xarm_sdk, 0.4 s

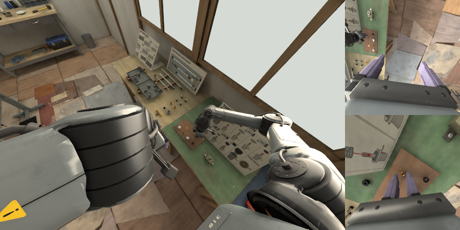R 352 -378 45, 0 0 -100, -67 74 0, 22. L 319 -31 490, 0 0 -100, 0 100 0, 94. Base. Camera 214 -40 879, 41 -30 -86, -60 -80 0
right.set_servo_cartesian([351.9, -378.5, 44.8, 180.0, -0.1, -137.7])
right.set_gripper_position(197)
left.set_servo_cartesian([319.2, -31.2, 490.0, -180.0, 0.0, -180.0])
left.set_gripper_position(850)
base.move(0.0, 0.0, 0.0)

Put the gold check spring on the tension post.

right.set_servo_cartesian([350.8, -377.6, 28.3, 179.9, -0.1, -136.1])
right.set_gripper_position(119)
left.set_servo_cartesian([319.2, -31.1, 490.0, -180.0, 0.0, -180.0])
base.move(-0.2, -0.1, 0.0)
